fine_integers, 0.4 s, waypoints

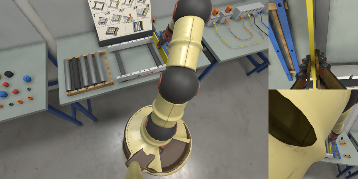R 507 -513 120, 36 -14 -92, 36 93 0, 7. Base. Camera 25 146 903, 34 -27 -90, -62 -78 0
50653,-51349,12017,5102,26977,-998,735,0,0,0

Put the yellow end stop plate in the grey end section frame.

50634,-51371,12026,5245,27051,-955,2952,0,0,0
